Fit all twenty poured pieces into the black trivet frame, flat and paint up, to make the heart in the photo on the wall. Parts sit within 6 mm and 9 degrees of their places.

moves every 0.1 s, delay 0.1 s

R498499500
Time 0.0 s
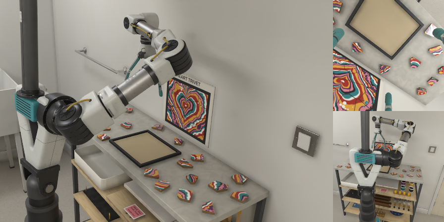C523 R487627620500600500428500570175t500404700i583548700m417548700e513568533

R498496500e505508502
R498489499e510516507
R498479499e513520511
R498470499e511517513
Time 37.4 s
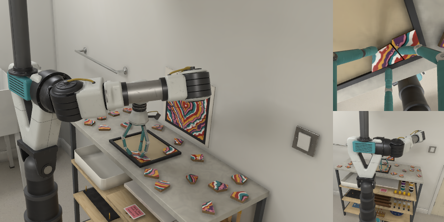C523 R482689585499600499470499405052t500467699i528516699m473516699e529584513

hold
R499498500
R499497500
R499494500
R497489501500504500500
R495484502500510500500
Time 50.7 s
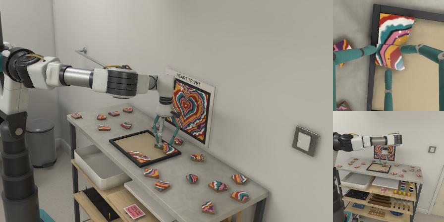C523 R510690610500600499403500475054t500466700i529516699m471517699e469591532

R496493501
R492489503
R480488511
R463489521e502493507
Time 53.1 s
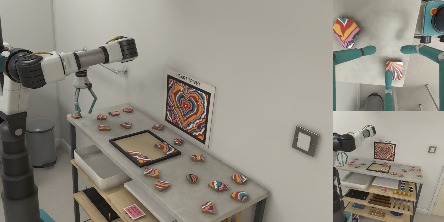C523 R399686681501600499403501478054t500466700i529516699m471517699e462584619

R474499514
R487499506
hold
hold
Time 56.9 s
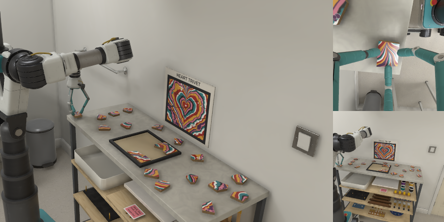C523 R391688686500600500402500478034t500476698i520514699m481510698e456587629

R536485478500517500500e524486462
R555492467500525500500
R568496459500531500500
R576498454499535500500
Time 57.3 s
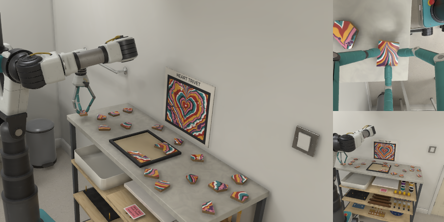C523 R403684679500600500400500497034t500476698i520514699m481510698e462583619

R579499453499536500500e533502416
R580499452499537499500e526500415
R580499453499537499500e520501414
R580499452499537499500e514504414
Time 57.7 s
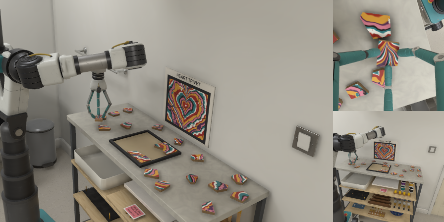C523 R428684664499600500406499535034t500476698i520514699m481510698e473583593

R580499452499537499500e508506417
R580499452499537499500e503508420
R580499452499537499500e498509427
R580499452499537499500e494509434
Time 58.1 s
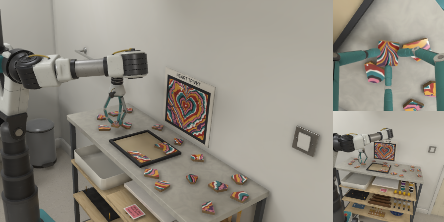C523 R454684649499600500428499569034t500476698i520514699m481510698e476585567

R580499453500537499500e492511440
R580499453500538499500e490510445
R580500453500537499500e490510454
R576503454499535499500e491510464
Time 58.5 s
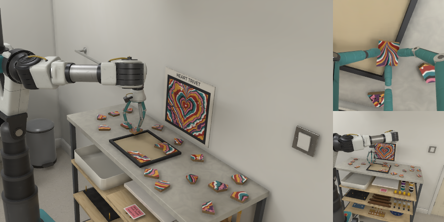C523 R479684634499600500462499592034t500476698i520514699m481510698e474588547

R569503458499532499500e493510474
R551503468499524499500e495507483
R533502479500516499500e497504490
R516501489500509499500
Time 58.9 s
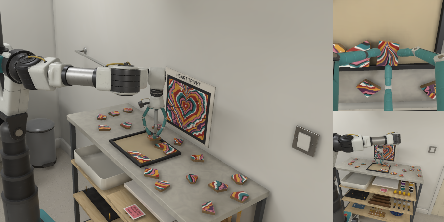C523 R500685621499600500494500600034t500476698i520514699m481510698e471590537

hold
R501499499
hold
hold
hold
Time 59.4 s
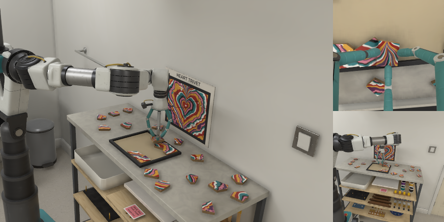C523 R503686620500600500499500600034t500476698i520514699m481510698e471591536

hold
hold
hold
R498498501
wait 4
R499498500500498500500
R499498500500496500500
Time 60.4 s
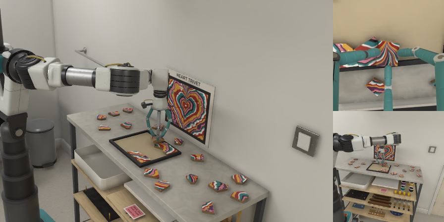C523 R503685620500600500499500600034t500476698i520514699m481510698e471591536

R499499501500494501500
R499500501500493501500
R499501501500494501500
R499501501
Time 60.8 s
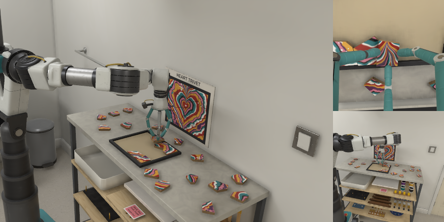C523 R503686620499600500494500600034t500476698i520514699m481510698e471591536

R498502500500498500500
R498503500
R498504500
R499505500
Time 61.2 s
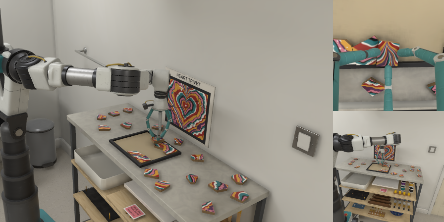C523 R503687620499600500490500600034t500476698i520514699m481510698e471591537

R500504500
R500503499
R500502499
hold
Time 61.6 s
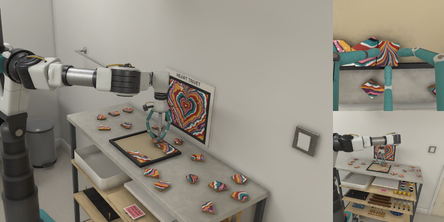C523 R504688620499600500490500600034t500476698i520514699m481510698e471591537

hold
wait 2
Rt500506499i493493498m506497499
Rt500498500i500498499m498502500
Rt500490501i509503501m490507502
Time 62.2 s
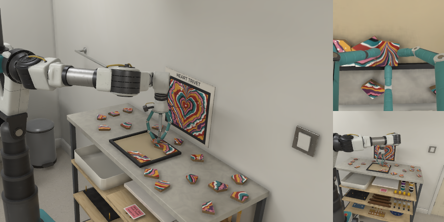C523 R504689620499600500490500600034t500476699i520514699m481510698e471592537

Rt500487501i512505501m487508502
hold
hold
Rm498501500
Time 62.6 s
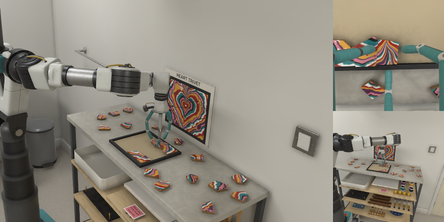C523 R504689620499600500490500600059t500463700i531518700m470518700e471592537

hold
R499498500
R499497500
R500494498500501500500
R503490494500503500500
R512489482500509500500
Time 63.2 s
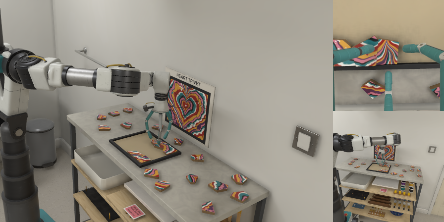C523 R504688620499600500491500600061t500463700i532519700m468519700e471592537

R524490465500517499500
R537492448499526499500
R546495434499532499500
R551497427499535500500
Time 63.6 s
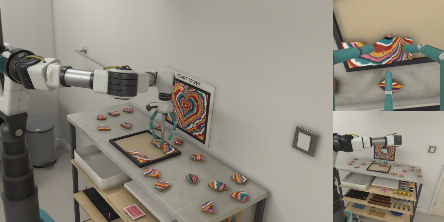C523 R510686611499600500505500600061t500463700i532519700m468519700e469593531

R554498424500537500500
R554498423500538499500
R554499423499538499500
R554498423499538499500
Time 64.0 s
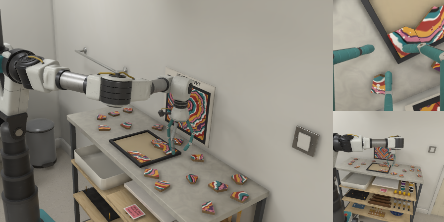C523 R527685588499600500543500590061t500463700i532519700m468519700e465596522

R554498424499538499500
R554498424499538499500
R554498424499537499500
R550498428499535499500
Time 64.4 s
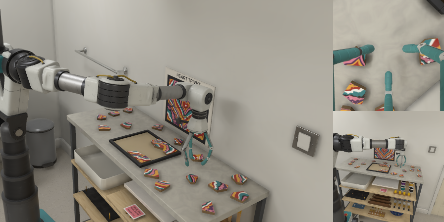C523 R545686564499600500576501565061t500463700i532519700m468519700e464597521

R544497436499531498500
R537497445499527498500e522500550
R527497459499520498500e522504554
R519496472499514498500e519507553
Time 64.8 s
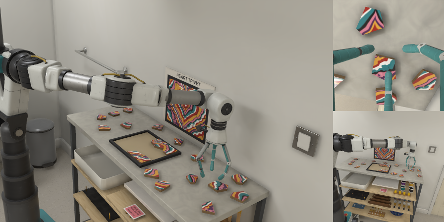C523 R560686542499600501594501534061t500463700i532519700m468519700e469598530

R509495486499508498500e513510537
hold
hold
hold
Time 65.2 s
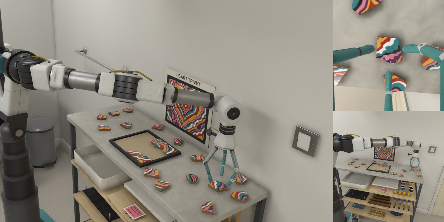C523 R566685535500600500598500522061t500463700i532519700m468519700e473598541

R494498500
hold
hold
R493500501
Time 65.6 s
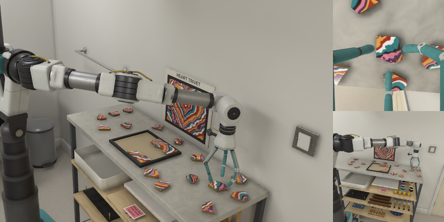C523 R566686535500600500598500521061t500463700i532519700m468519700e473598541

R492503502
R491507503
R491510502500501500500
R492511502
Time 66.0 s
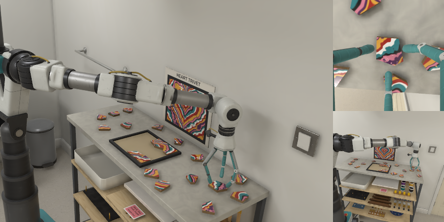C523 R566687535500600500598500521061t500463700i532519700m468519700e472598539

R494511501
R495508501500500500500
R495505501
hold
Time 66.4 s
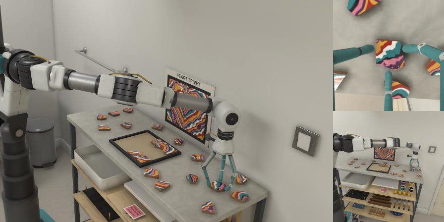C523 R565691535500600500598500521061t500463700i532519700m468519700e473600540

hold
hold
hold
Rt500506500i495497500m505497500
Rt500511500i490494500m510494500
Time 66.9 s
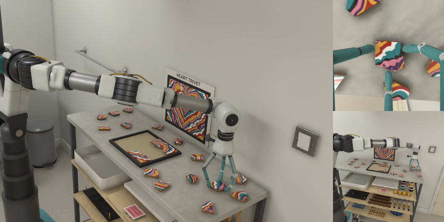C523 R565692536500600500598500521061t500463700i532519700m468519700e473601540

Rt500512500i489494500m511494500
Rt500502499i498498499m502499499
Rt500504498i492494497m506497497
Rt500505498i491494497m508496497
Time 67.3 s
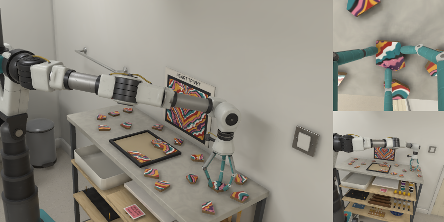C523 R565692536500600500598500521046t500471699i526515699m475514699e473601541

Rt500508499i489493498m511494498
R494497500t500509499i488493498m512494498
R494496500t500510498i487492497m513493497
R494496500
R494494501
R494490501
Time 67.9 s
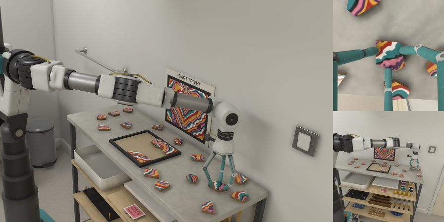C523 R565691535500600500598500521045t500472699i526516700m475514699e473601540

R493485502
R492478503
R485476507
R474480515
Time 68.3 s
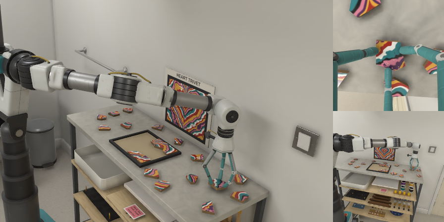C523 R565688536500600500598500521045t500472699i526516700m475514699e472599537

R462487525
R449493535
R440496543
R433497549
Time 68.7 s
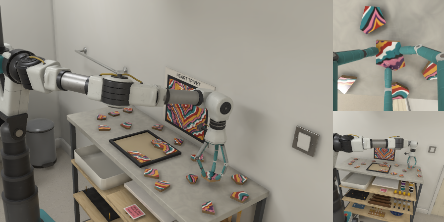C523 R556684542500600499598500521045t500472699i526516700m475514699e465597522

R430497551
R429498552
R428499552501501501500
R429499552
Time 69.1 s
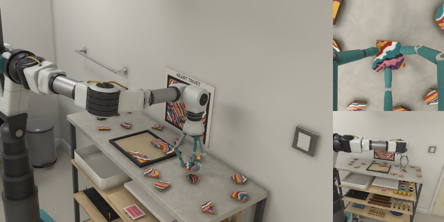C523 R535683558501600499598499521045t500472699i526516700m475513699e456600509

R428499552
R429498552
R429498552
R429499552
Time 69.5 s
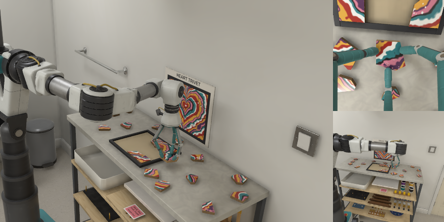C523 R514683574501600499598499520045t500472699i526516700m475513699e453601505

R429499552
R429499552
R429499551501501501500
R429499551
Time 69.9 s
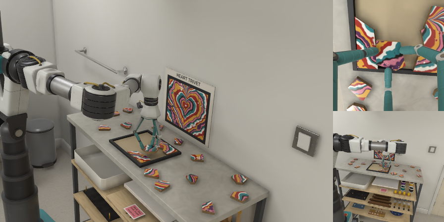C523 R492683591501600499598499520045t500472699i526516700m475513699e455600508

R430500550
R433502548
R440504543
R455503532
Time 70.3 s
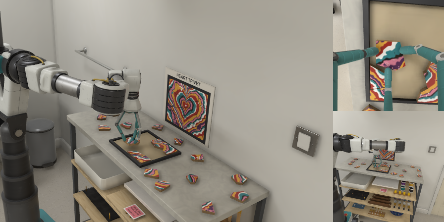C523 R471684607501600500598500519045t500472699i526516700m475513699e462599517

R470502521
R484501511
hold
hold
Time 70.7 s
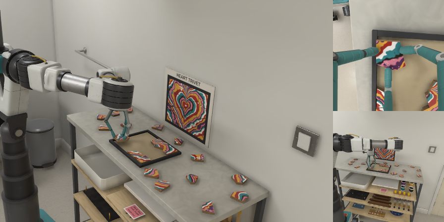C523 R459685616500600500598500519045t500472699i526516700m475513699e467600525

hold
hold
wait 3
R499498499
Re499484500
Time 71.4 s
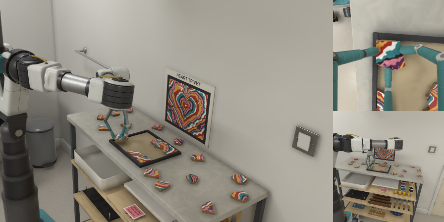C523 R459685616500600500598500519045t500472699i526516700m475513699e467600526

Re500484500
R499499500
Re501484501
Re501484501
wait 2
R499499500500501499500
R500499500
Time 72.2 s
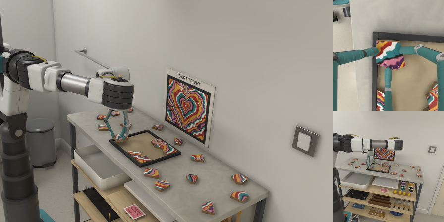C523 R459685616500600500598500519045t500472699i526516700m475513699e467600525

R501500500
R501500499500501499500
R500502499
R499503500
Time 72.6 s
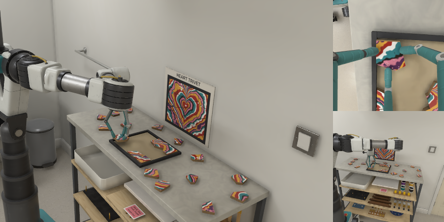C523 R459686616500600500598499518045t500472699i526516700m475513699e467600525

R499505500
R499506500
R499506500
R498506500
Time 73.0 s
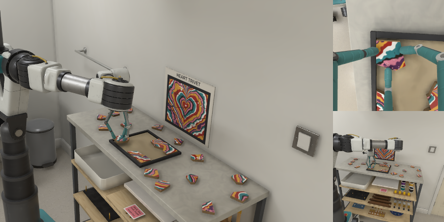C523 R460687616501600500598499517045t500472699i526516700m475513699e467600525

R498505500
R497505500
hold
hold
